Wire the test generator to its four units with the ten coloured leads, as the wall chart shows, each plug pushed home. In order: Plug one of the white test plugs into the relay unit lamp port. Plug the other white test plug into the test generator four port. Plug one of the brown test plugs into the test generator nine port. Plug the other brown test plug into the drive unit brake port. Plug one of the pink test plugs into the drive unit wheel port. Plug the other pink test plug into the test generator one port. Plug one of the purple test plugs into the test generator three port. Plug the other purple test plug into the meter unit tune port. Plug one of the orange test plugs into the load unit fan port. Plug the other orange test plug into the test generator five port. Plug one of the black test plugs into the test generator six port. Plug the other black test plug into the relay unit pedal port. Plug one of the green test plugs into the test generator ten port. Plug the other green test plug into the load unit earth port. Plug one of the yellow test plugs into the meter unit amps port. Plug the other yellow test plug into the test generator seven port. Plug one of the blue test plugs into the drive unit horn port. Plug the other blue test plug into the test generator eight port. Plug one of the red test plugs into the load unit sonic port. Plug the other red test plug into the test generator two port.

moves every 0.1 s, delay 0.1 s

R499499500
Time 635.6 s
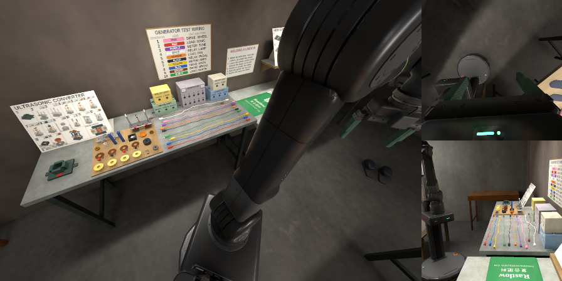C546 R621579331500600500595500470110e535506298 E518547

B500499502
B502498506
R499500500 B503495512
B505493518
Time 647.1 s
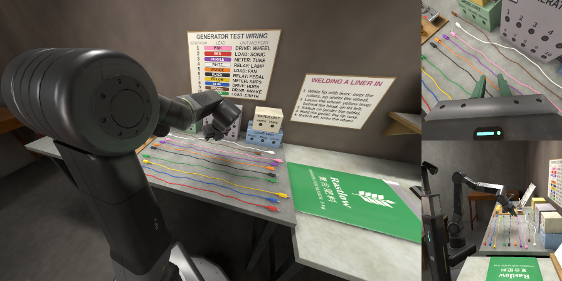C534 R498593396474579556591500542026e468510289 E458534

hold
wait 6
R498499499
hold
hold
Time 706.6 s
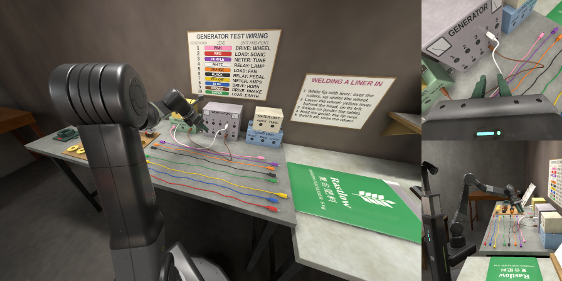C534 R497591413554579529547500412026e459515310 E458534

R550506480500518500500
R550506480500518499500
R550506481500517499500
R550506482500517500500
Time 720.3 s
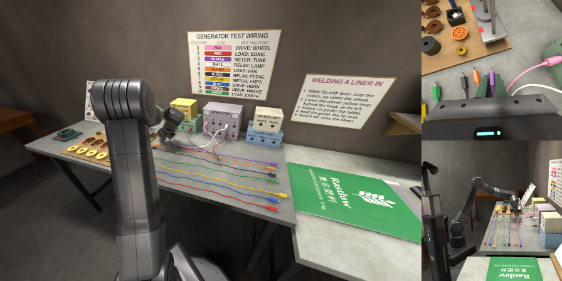C534 R424613427447579532553500585015e453522323 E458534

R490450492500510500500
R493449489500513501500
R499451482500515500500
R506455475500516500500
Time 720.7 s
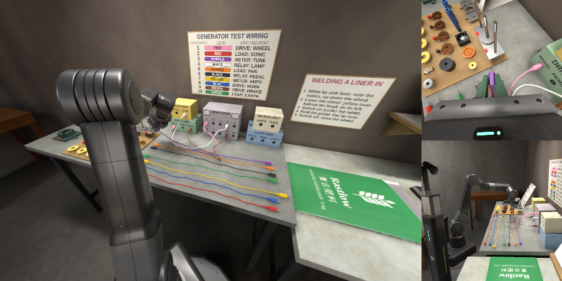C534 R421592423454579541567500575015e453515308 E458534

R515462469501517500500
R522471464500518500500
R528480461500518500500
R533488459500517500500
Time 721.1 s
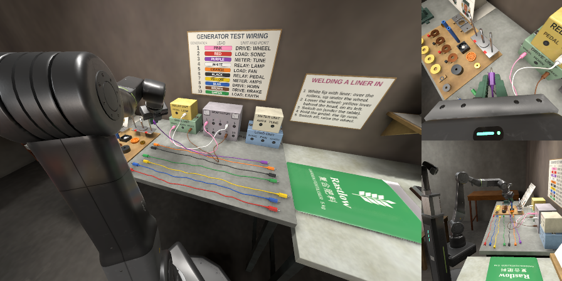C534 R428577410466579552584500555015e457509286 E458534

R536493461500516499500
R540496464499516499500
R545500471499517500500
R550503480500517500500
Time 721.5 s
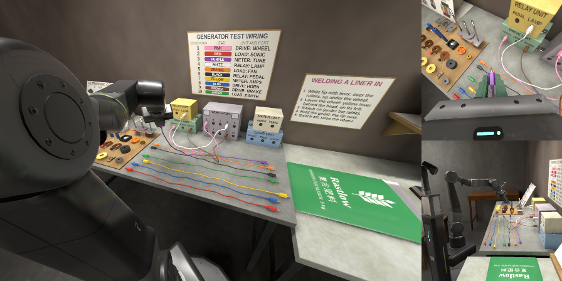C534 R445574394480579559595500532015e462509267 E458534

R552506493500516499500
R553508505499515499500
R550511517499513499500
R547513525500511500500
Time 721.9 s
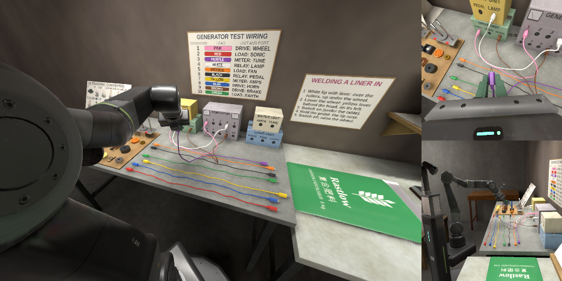C534 R468577392494579561600500510015e461509269 E458534

R545513530500509500500
R543513532500508499500
R542513533500508499500
R542513533500508499500
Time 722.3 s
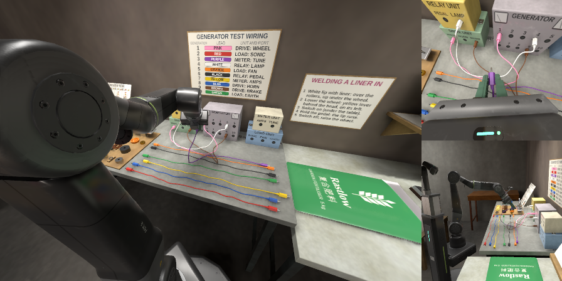C534 R487583405502579561600500496015e462509286 E458534

R542513533500508499500
R539514532501508500500
R531517530501510500500
R522519528500511499500
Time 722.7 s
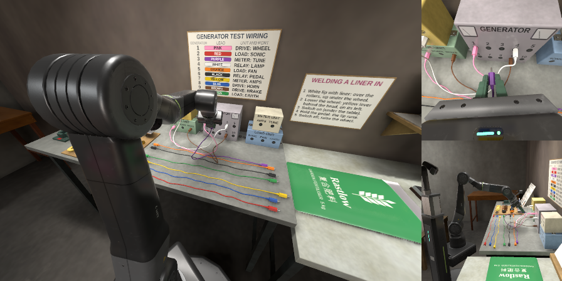C534 R504589419509579561599501484015e467513303 E458534

R513516522500510499500
R506512515501507500500
R502506507501504500500
hold
